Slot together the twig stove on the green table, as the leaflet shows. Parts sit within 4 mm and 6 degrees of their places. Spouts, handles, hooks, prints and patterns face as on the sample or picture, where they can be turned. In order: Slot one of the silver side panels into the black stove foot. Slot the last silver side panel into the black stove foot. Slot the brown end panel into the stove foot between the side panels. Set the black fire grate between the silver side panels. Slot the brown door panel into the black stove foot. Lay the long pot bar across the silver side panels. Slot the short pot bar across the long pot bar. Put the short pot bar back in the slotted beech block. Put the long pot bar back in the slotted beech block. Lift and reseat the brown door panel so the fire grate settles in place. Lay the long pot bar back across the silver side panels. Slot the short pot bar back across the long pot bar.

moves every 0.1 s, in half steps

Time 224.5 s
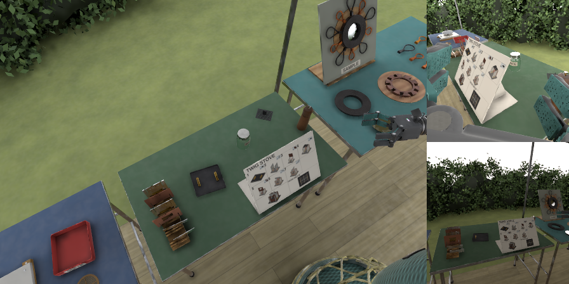C558 R616695376401514505510535593112e774628343

hold
R500494500
R500484500e500486500
R498470498e500470502
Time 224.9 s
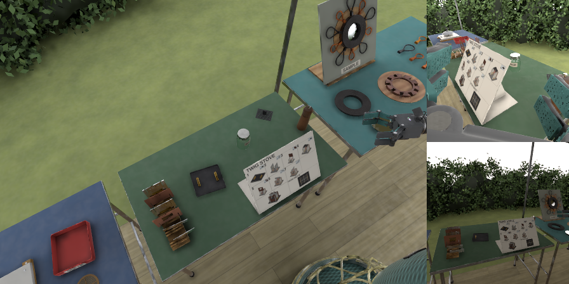C558 R616693376401514505510535593112e774627343

R498458498e498458502
R498450498e500450498
R500446500e501450496
R500448500e501452496
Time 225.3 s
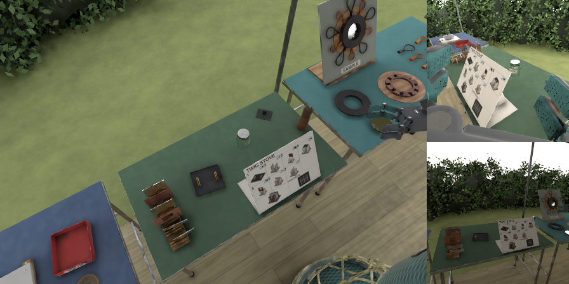C558 R616682376401514505510535593112e774617343

R500456500e500456498
R498462498e500462500
R498462498e500464500
R500464500e500464502
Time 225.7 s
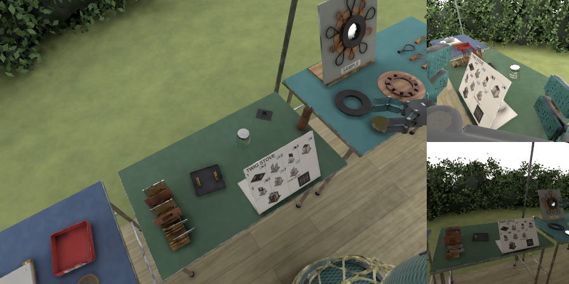C558 R616673376401514505510535593112e774608343

R500460500e500460502
R500456500e500456500
R498456498e500456500
R498464498e498462502
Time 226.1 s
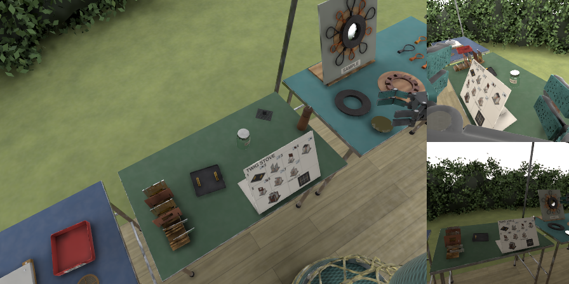C558 R616664376401514505510535593112e774599343

R498478500e499474506
R500492500
hold
hold
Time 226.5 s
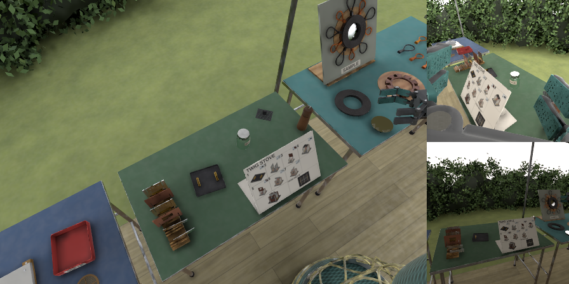C558 R616663376401514505510535593112e774596344

hold
hold
B500500501
B502500508
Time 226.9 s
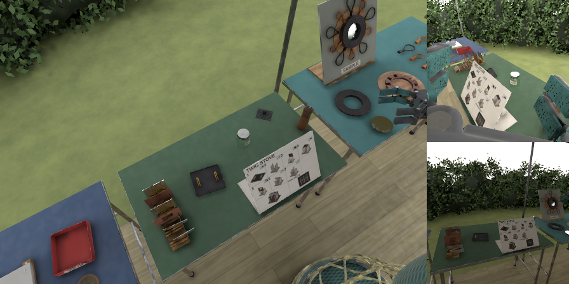C558 R616663376401514505509535593112e774596344

B506500519
B509500532
R494500503 B512500543
R494500499 B515501553
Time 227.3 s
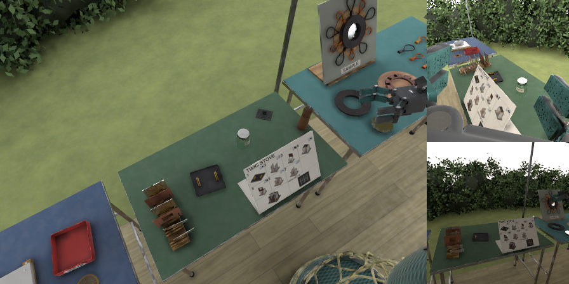C558 R599662377401514495500535594112e762596358

B517501562
B519501568
B521501573
R498498498 B522502578
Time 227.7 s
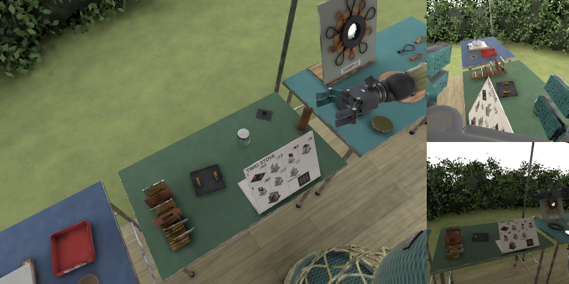C558 R564663374404514474480535591112e729596389

B522502579
B522502577
B522502574
B520501570
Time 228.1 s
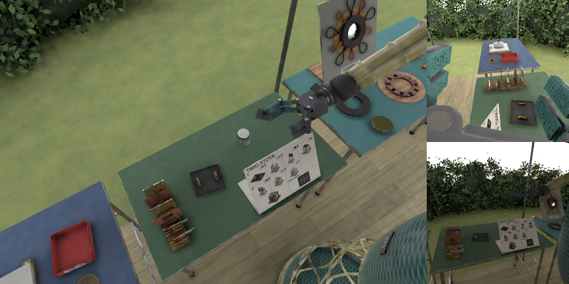C558 R528663362413514453460535585112e685596415

B518501562
B516501555
R504498499 B513501546
B510501536
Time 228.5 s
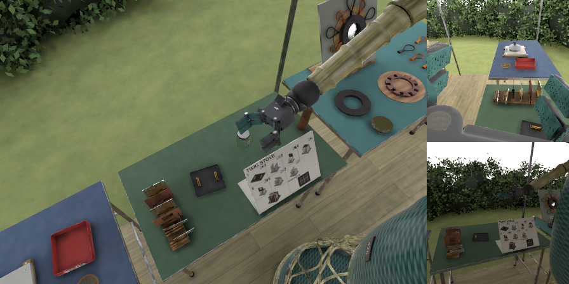C558 R506663350421514440448536577112e650596427

B507501523
B503500511
R504498501
hold
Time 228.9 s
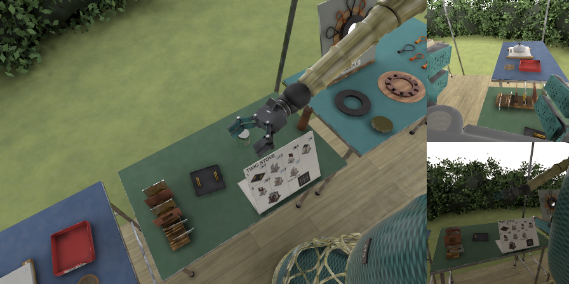C558 R502663347423514438445535576112e641596429

hold
hold
hold
R498502500502500500500
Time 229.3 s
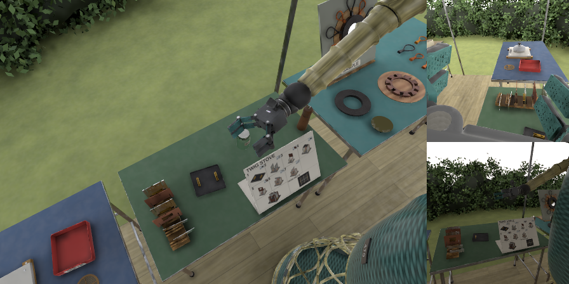C558 R502663348423514438445535576112e641596429

R494508501504500497500
R488514502505498495500e482490499
R482520503509498492500e473486499
R477528506510498490500e463482497
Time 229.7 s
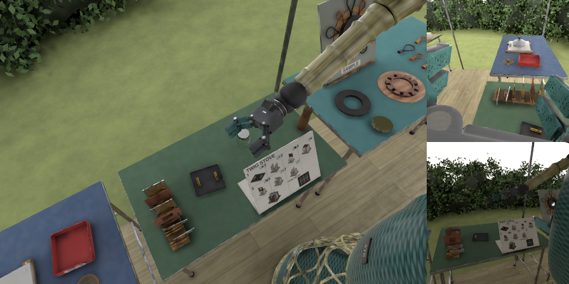C558 R499666348424520438446534577112e637594428

R471536508512498488500e453480497
R465540509516498487500e446476496
R461544509517498484500e438476493
R455546511519498484500e429476491
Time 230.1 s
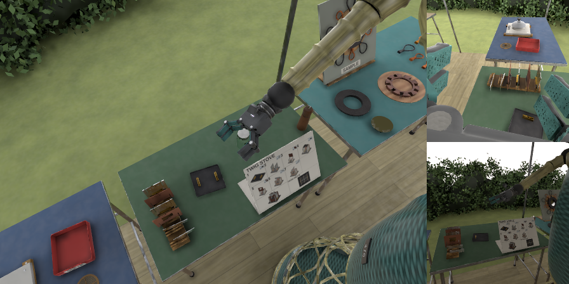C558 R492675351428534439448531579112e626589427

R451550509519498484500e423478490
R444552506522498486500e414482488
R440554503522500486500e408488485
R435554500522500486500e403492482
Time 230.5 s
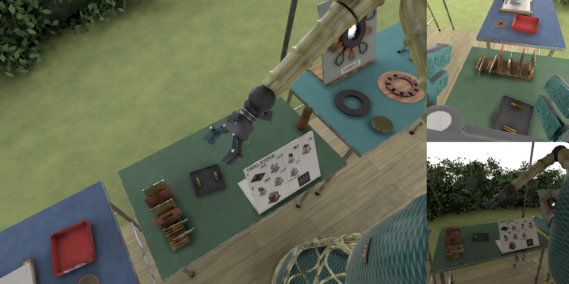C558 R479687352434551445449524583112e607585425

R430554495520500488500
R425552490521502492500
R423552482521502492500e398512477
R424550476517502495500e399518474
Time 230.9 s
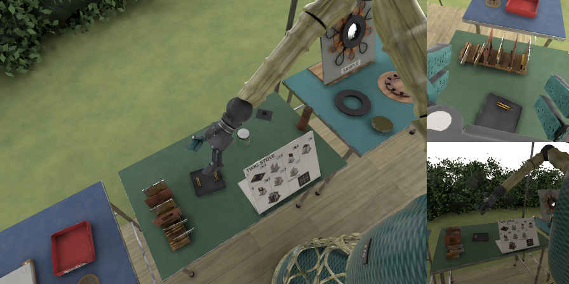C558 R463698349438563453451515586112e585585420

R423546468516502497500
R424544462514502499500e409526470
R427538457513502502500e415534471
R424538451511502504500e415538469
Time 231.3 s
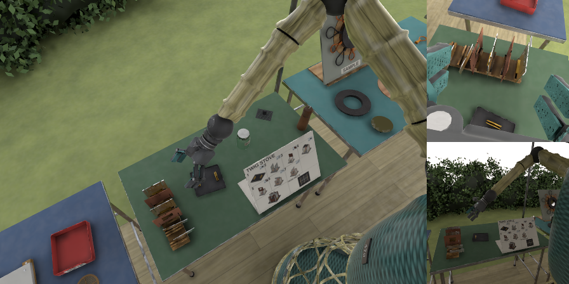C558 R447707341437567460451507587112e565590413

R429536448509502504500e420534466
R442528452e436534472
R450520452503502506500e447534476
R458518459503502506500e455532478
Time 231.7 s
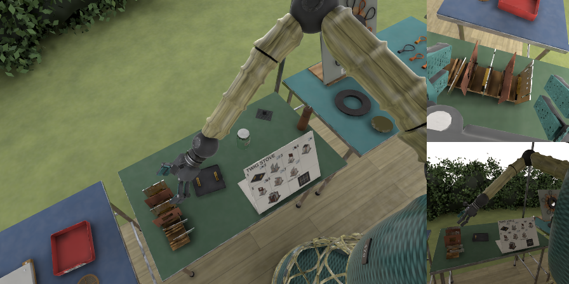C558 R435713331435567463452502588112e549597405

R465518464
R474512470501500504500
R483508477
R490502488
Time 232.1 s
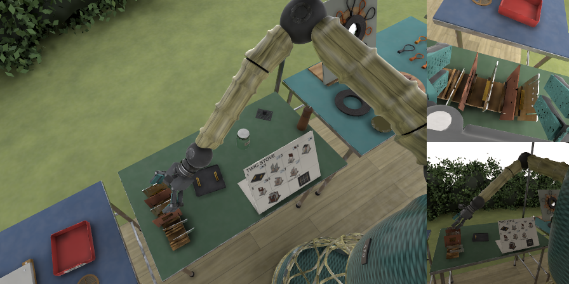C558 R429716325434566464452500588112e543602402

hold
hold
hold
hold
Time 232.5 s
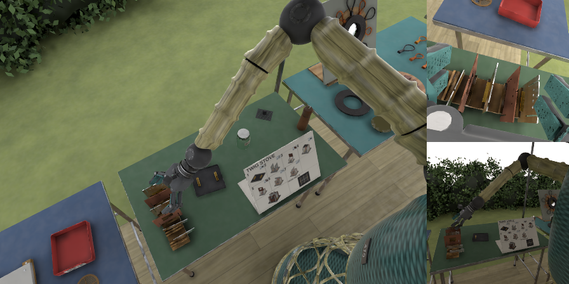C558 R429716325434566464452500588112e542602402

R498508498502500500460
R495514497502502500460
R494516499500502500460
R494516501500500500460
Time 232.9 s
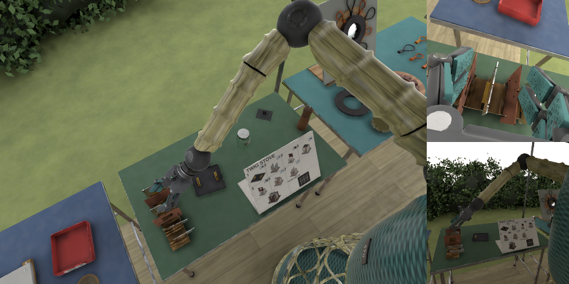C558 R428719325434566464453500588061e541604401

R494516499500500500460
R493516497500500500460
R493520497500500500469
R492526500
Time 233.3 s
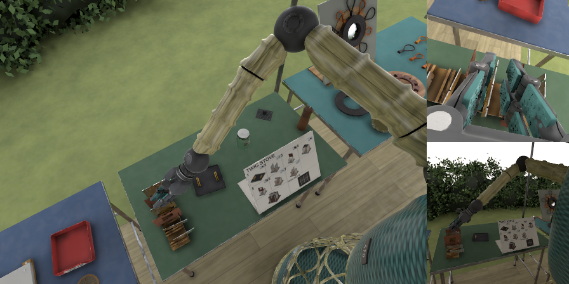C558 R426723324434566464453500588018e539608401

R489538496500502500500
R487548494
R487542494
R491528496
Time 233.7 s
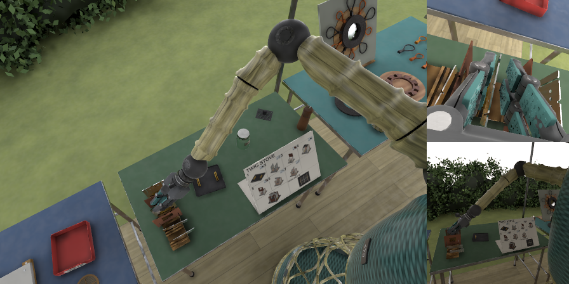C558 R424732324434566465453500588018e536617401

R497512496
hold
hold
R500500500500500500482
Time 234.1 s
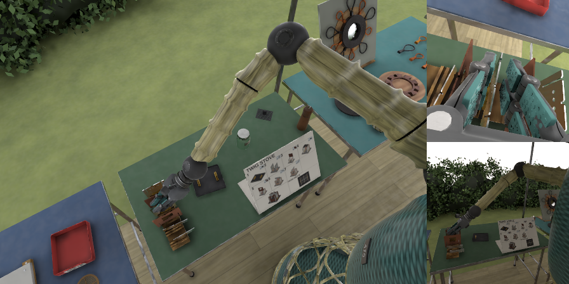C558 R424733323434566465453500588018e536619401

hold
hold
hold
hold
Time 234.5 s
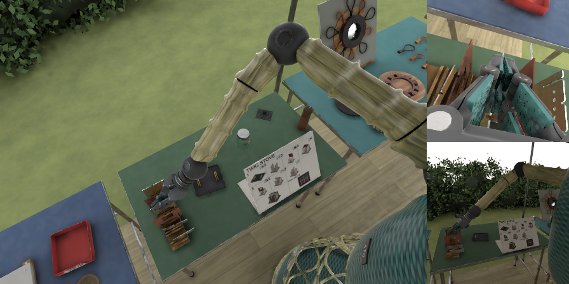C558 R423733323434566465453500588001e536619401

hold
hold
hold
R500482500e497478493
R500464500
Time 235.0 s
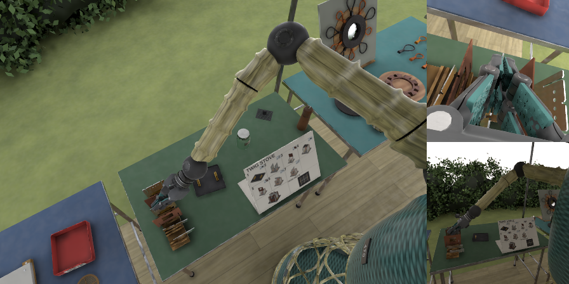C558 R424732323434566465453500588001e536618401

R502442500500494500500
R507432503500488500500
R510438510500478500500
R517456515500470500500
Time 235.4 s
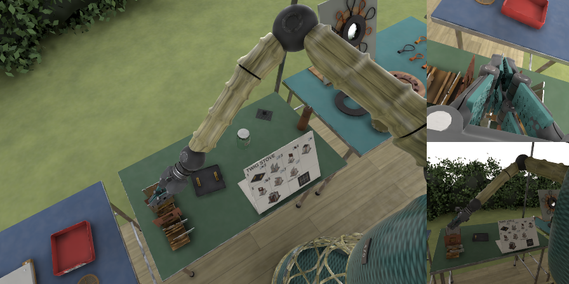C558 R425719324437566459446500584001e538605399

R524472522500464500500
R530482527500462500500
R532490529500462500500
R534496528500464500500
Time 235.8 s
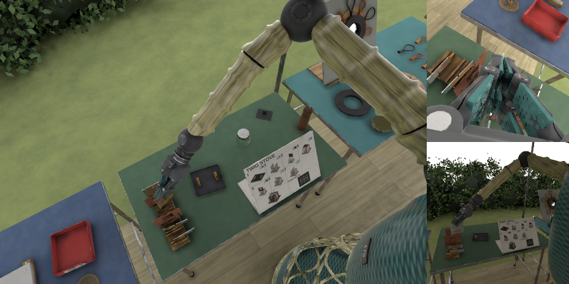C558 R431715329450566444426501567001e543600402

R532502529500464500500
R534506528500462500500
R532508531500462500500
R532508529500462500500e506518511
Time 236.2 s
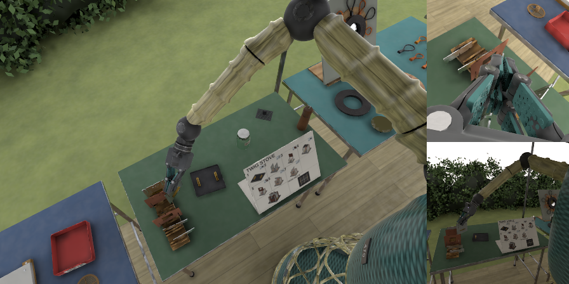C558 R438716336467566432410501544001e545602404

R532510529500464500500e502524510
R534512528500464500500
R534512528500462502500
R532512529500462502500
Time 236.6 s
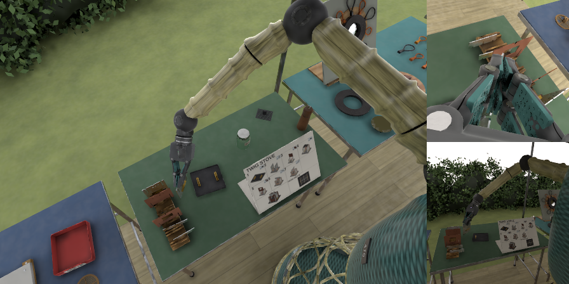C558 R445718342486566426402500519001e546606406

R532512527500462500500
R532514527502462500500
R532516527502464500500
R532516527500464500500
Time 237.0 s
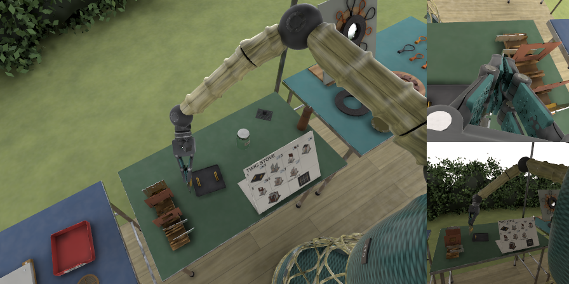C558 R452721348506566425400500492001e543609405

R534522530500464500500
R532530531500468500500
R522536520500482500500e490532500
R512534508500492500500e494532503
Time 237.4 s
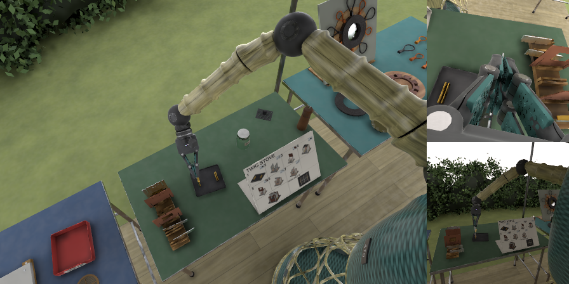C558 R458727354521566428404500472001e540615404

R504522501e496518501
hold
hold
hold
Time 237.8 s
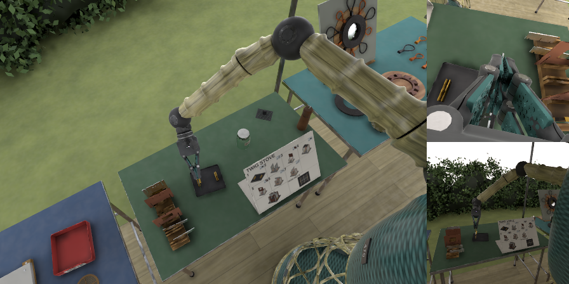C558 R458730354522566428404500470001e540617404

hold
R498502500
R496506499
R498510498
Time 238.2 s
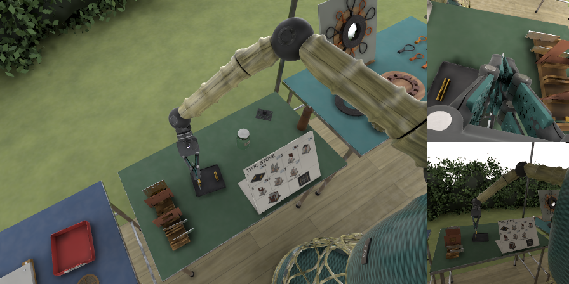C558 R458731354522566428404500470001e539618404

R500510500
R500510500
R500510500
R500510500
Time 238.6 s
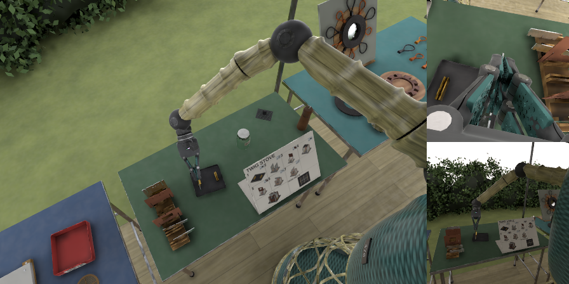C558 R458733354522566428404500470001e538619403

R500512500500500500500
R500516500
R500518500
R500496500
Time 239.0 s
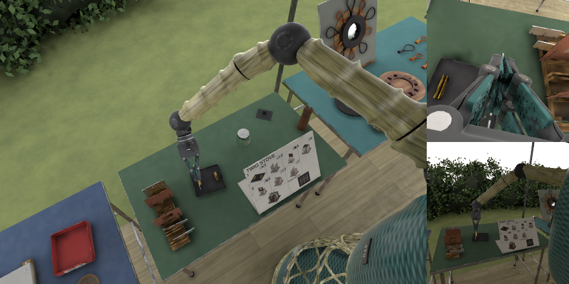C558 R458735354523566428404500470001e538621403

R500490498500500500500
R500492498
hold
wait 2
R500498500
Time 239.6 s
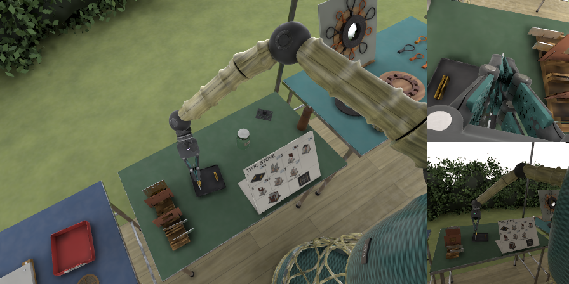C558 R458734354523566428404500470001e538620403

R500502500
R502506500
R502508500
R502510500
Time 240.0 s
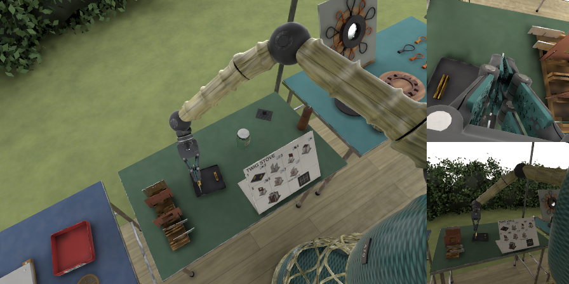C558 R458735354522566428404500470001e538621403

R500516500
R500520500
R498500500
R500500500
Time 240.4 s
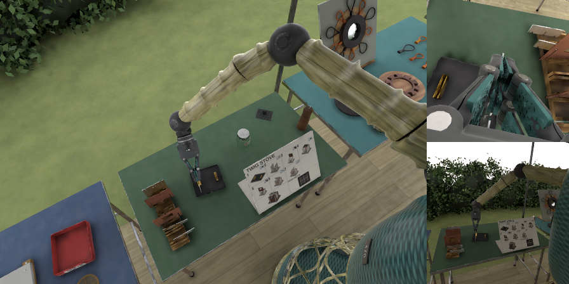C558 R458735354523566428404500470001e537621402

hold
R502500500
hold
hold
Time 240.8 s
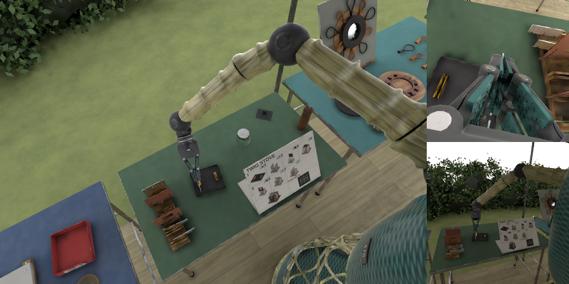C558 R458735354522566428404500470001e537621403

R502500500500500500516
hold
hold
R500500498
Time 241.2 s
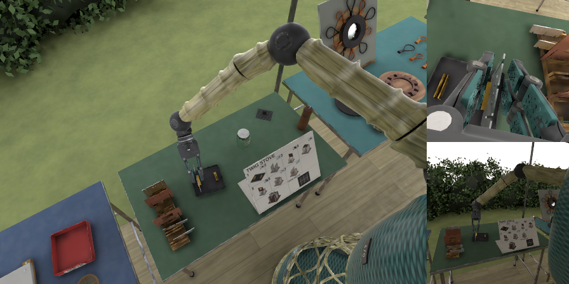C558 R458736354522566428404500470022e537621403

hold
hold
R500494500
R500470500
R500444498500500500530
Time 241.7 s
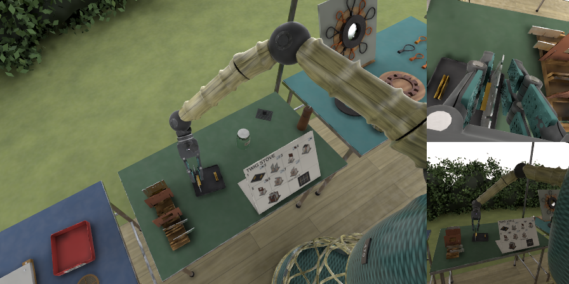C558 R458733354522566428404500470022e538619403

R491434496500508500500
R481442495500518500500
R473460495500528498500
R468478494498534498500
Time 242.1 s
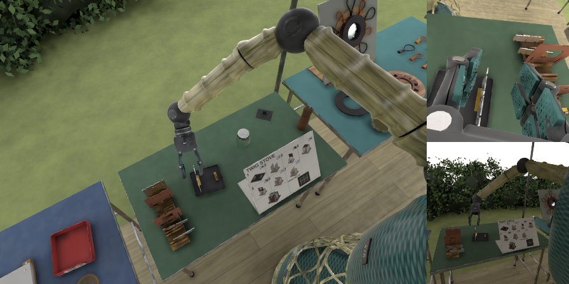C558 R454722353514566426402501482052e542611404

R466488492498536500500e526492518
R466492492500536500500e526494518
R466492492500538500500e521492514
R466494490498538500500
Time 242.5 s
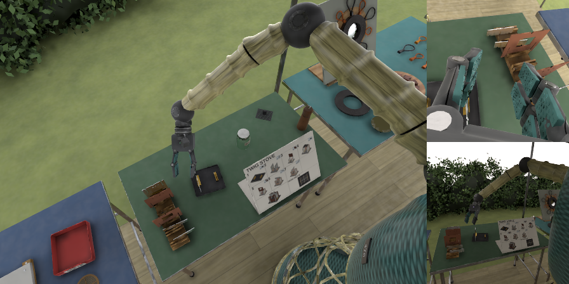C558 R447720351494565425400501509052e546609407

R466494492500536502500
R466496494500536502500
R466496494500536500500
R466498492500536500500
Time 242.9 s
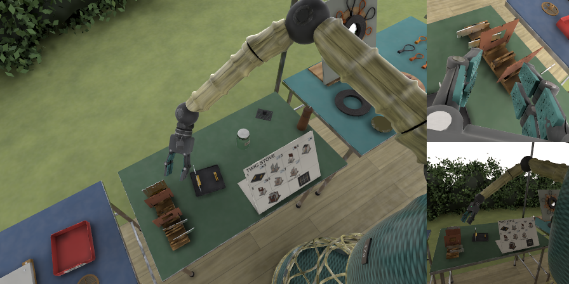C558 R440719350474565429406501535052e548607408

R466498492500536502500
R466500492500538502500
R466498492498538500500
R466498492500536500500
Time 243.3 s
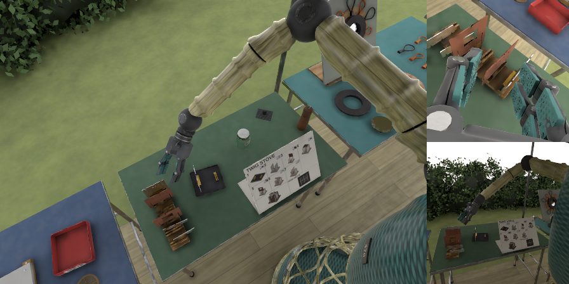C558 R432719349455565438419501559052e548606408

R466500492500536502500
R466500492500536502500
R468500494500536500500
R466500494500536500500
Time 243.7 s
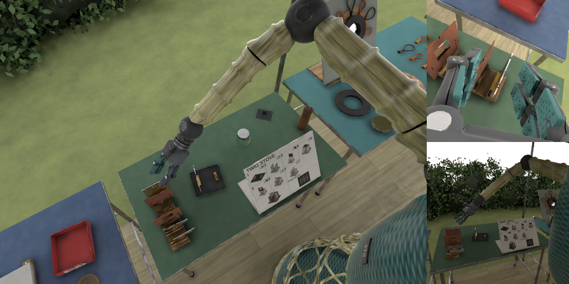C558 R425719347441565452438500578052e547605407

R464500491500532500500
R464500491500524502500
R475500495500512502500
R492500500500504500500
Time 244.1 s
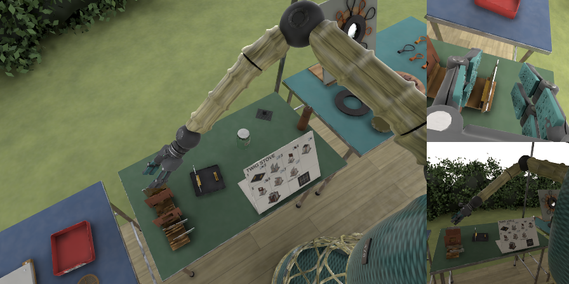C558 R418719346433564463452500588052e543607404

hold
hold
hold
hold
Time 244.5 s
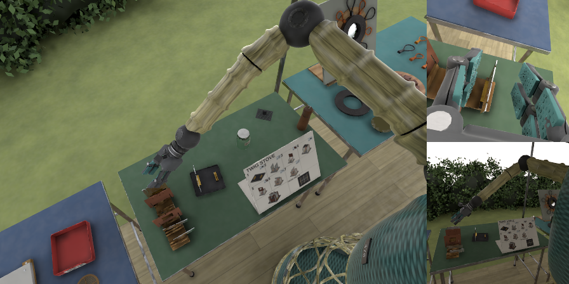C558 R418719346433565464453500588052e543606404

R491526494500500500466
R484548489
R481558485
R482546489
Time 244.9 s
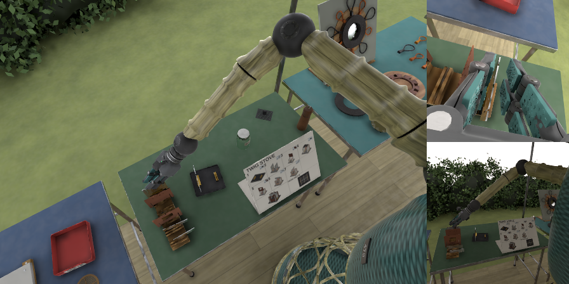C558 R414728344433565463453501588018e539614403

R488534492
R491522496
R495512497
hold
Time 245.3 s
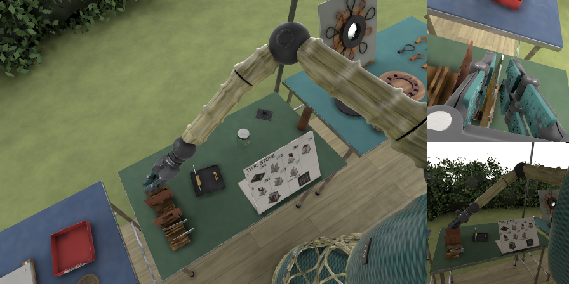C558 R413732343433564464453500588018e537620402

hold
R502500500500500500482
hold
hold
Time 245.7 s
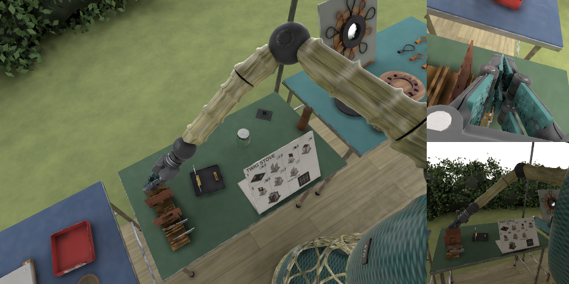C558 R413732343433564464453500588001e537620402

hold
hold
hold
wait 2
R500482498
